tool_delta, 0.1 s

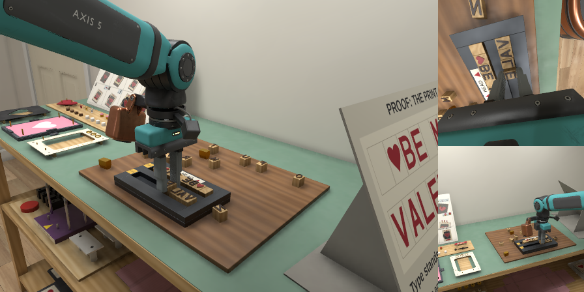R -88 298 554, 0 100 0, -66 0 -75, 23. Camera 351, 1 37 93, 100 -3 0

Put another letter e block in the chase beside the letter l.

R501499507500500500477
